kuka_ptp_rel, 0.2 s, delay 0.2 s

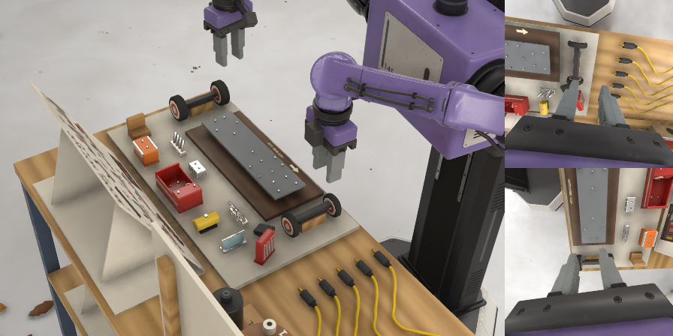R joints 147 56 50 117 87 105 -90, 423 -235 1014, 0 0 -100, 96 27 0, 34. L joints 137 44 60 123 93 93 -137, 390 135 976, 0 0 -100, -8 100 0, 34. Torso joints 668. Base. Camera 969 1025 1914, -32 -67 -67, -90 43 0

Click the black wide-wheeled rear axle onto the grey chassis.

R: PTP_REL {A1 -1.69, A2 2.68, A3 -2.06, A4 -0.59, A5 -2.58, A6 -1.42, A7 17.02}
L: PTP_REL {A1 -3.92, A2 -2.49, A3 -0.96, A4 -0.37, A5 -2.32, A6 -4.13, A7 4.96}
